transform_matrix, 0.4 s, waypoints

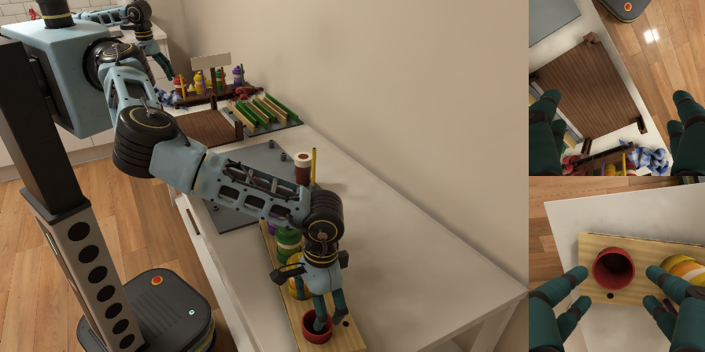R 91 -732 111, 0 0 -100, 47 88 0, 59, tips 19 -37 131, 19 38 131, -19 37 131, -19 -37 131. L 395 233 297, 4 3 -100, -62 78 0, 112, tips 19 66 131, 19 -66 131, -19 -66 131, -19 66 131. Base. Camera -285 -974 707, 60 58 -55, 68 -73 -5
right matrix: -0.881 0.473 0.000 0.091 0.473 0.881 -0.003 -0.732 -0.002 -0.002 -1.000 0.111; gripper: 0.059; thumb: 0.019 -0.037 0.131; index: 0.019 0.038 0.131; middle: -0.019 0.037 0.131; ring: -0.019 -0.037 0.131
left matrix: -0.782 -0.622 0.036 0.395 -0.621 0.783 0.031 0.233 -0.048 0.002 -0.999 0.297; gripper: 0.112; thumb: 0.019 0.066 0.131; index: 0.019 -0.066 0.131; middle: -0.019 -0.066 0.131; ring: -0.019 0.066 0.131
base: 0.000 0.000 0.000

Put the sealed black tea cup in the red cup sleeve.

right matrix: -0.808 0.589 0.001 0.145 0.589 0.808 0.006 -0.685 0.003 0.005 -1.000 0.189; gripper: 0.060; thumb: 0.019 -0.038 0.131; middle: -0.019 0.038 0.131; ring: -0.019 -0.038 0.131
left matrix: -0.782 -0.622 0.037 0.395 -0.621 0.783 0.031 0.233 -0.049 0.002 -0.999 0.297
